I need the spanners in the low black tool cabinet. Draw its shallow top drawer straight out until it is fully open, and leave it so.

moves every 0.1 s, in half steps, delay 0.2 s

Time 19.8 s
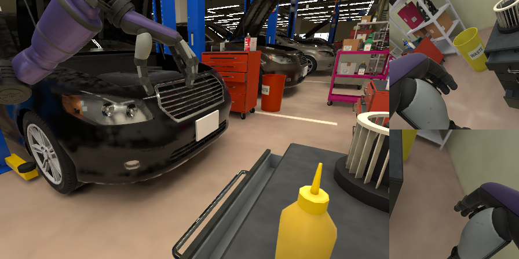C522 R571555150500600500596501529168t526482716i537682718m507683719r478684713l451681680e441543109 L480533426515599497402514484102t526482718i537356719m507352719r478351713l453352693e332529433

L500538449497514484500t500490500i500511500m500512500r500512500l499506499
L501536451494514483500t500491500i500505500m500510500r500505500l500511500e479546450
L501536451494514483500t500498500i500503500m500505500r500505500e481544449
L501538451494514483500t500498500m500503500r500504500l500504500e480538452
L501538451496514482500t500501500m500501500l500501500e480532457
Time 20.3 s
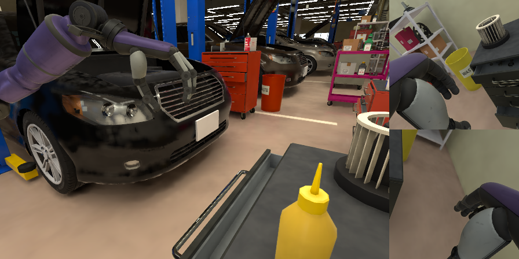C522 R571555150499600500596501529168t526482716i537682718m507683719r478684713l451681680e441543109 L482543412530595491405530497074t526469718i537369719m507369719r478365713l452365691e320541420

L501538451496514482500t500494500i500504500m500502500e480528458
L501538451494514483500t500497500i500501500m500501500e484524461
L501536451494514483500t500494500i500503500m500502500e488522466
L501538451497514484500t500501500i500498500m500499500e490518469
L501538451497514484500m500499500e494516474
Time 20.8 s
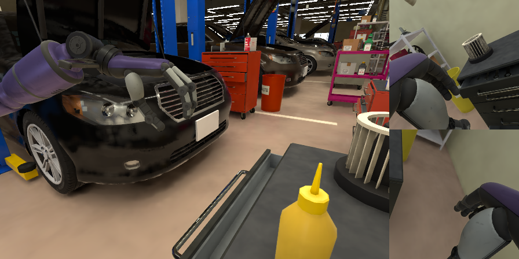C522 R571555150500600500596500529168t526482716i537682718m507683719r478684713l451681680e441543109 L484553398544588483412546510068t527465718i537372719m507371719r478369713l452365691e309547408

L503536450494514483500e498514477
L504538452494514483500e504514480
L506538451494516483500e511514481
L506538451495516485500
L508536450495514485500
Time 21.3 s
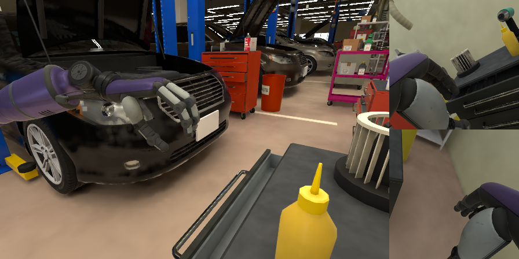C522 R571555150500600500596500529168t526482716i537682718m507683719r478684713l451681680e441543109 L487563384555579474423561521070t526466718i537370719m507370719r478369713l452366691e304550401

L508536450495514485500
L509534449495514485500
L511532453495514485500
L510532456498514486500
L511528462498514486500
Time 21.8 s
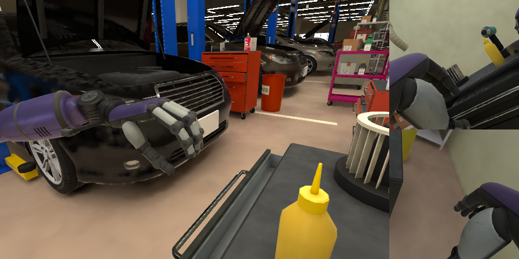C522 R571555150500600500596500529168t526482716i537682718m507683719r478684713l451681680e440543109 L490572369564568463438573528070t526466718i537370719m507370719r478369713l452366691e307558389

L512522464497512488500
L510520469497510493500
L508516474497510495500
L506510484500508496500
L504506489
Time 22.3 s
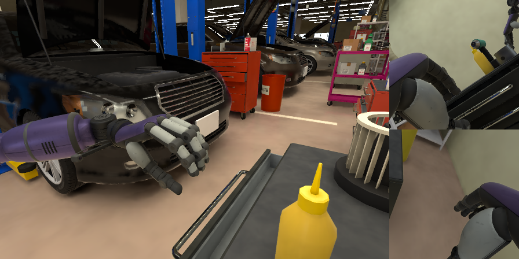C522 R571555150500600500596500529168t526482716i537682718m507683719r478684713l451681680e440543109 L493578360567558454452582532070t526466718i537370719m507370719r478369713l452366691e316564377

L499502494500502500500
hold
L498498501
hold
hold
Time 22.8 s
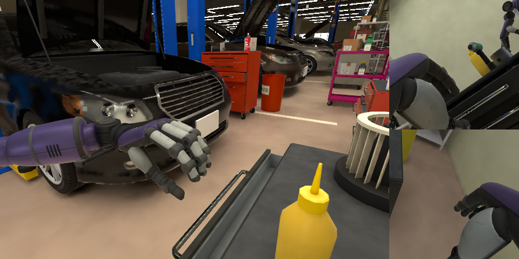C522 R571555150500600500596500529168t526482716i537682718m507683719r478684713l451681680e440543109 L494579358567557453454582533070t526466718i537370719m507370719r478369713l452366691e317565376

hold
hold
L497498499
hold
hold
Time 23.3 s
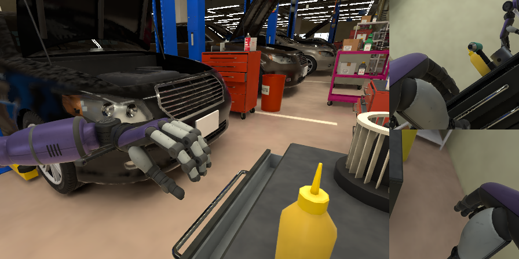C522 R571555150500600500596500529168t526482716i537682718m507683719r478684713l451681680e440543109 L494579358567557452454582533070t526466718i537370719m507370719r478369713l452366691e317565376

L500500496t500495500i500505500m500505500r500505500l500504500
L507504490500498500500
L514506487t500495500i500505500m500505500r500505500l500504500
L518508487t500496500i500505500m500505500r500505500l500504500
L520508486t500496500i500505500m500505500r500505500l500504500
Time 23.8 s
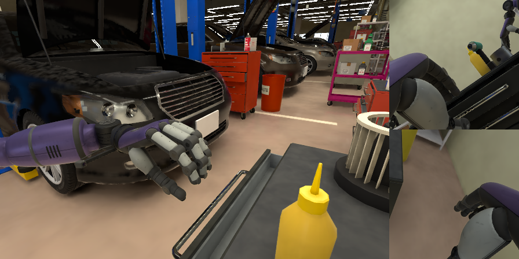C522 R571555150500600500596500529168t526482716i537682718m507683719r478684713l451681680e440543109 L496580356567557453453582533061t527462718i536375719m507375719r478374713l452369691e319565375

L521508484t500496500i500505500m500505500r500505500l500504500
L521508484t500496500i500505500m500505500r500505500l500504500
L521510484t499496500i500505500m500505500r500505500l500505500
L520508486t499496500i500505500m500505500r500505500l500505500
L518508487t500495500i500505500m500505500r500505500l500505500
